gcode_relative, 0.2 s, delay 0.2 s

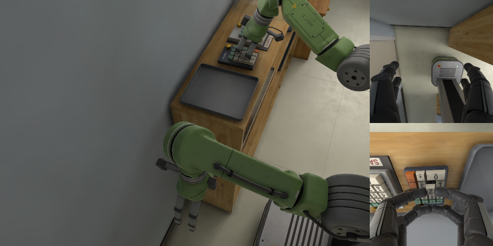R 488 -310 50, 33 1 -95, -1 100 1, 11, tips 18 -14 131, 18 13 131, -18 7 130, -18 -6 130. L 419 242 63, 0 0 -100, 0 -100 0, 126, tips 18 74 147, 18 -74 147, -18 -74 147, -18 74 147. Base. Camera 284 452 749, 31 -48 -82, -90 -43 -9

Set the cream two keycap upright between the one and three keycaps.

T1 G91 G1 X-0.6 Y0.3 Z-6.0 A0.7 B-0.2 C0.0 S0.0
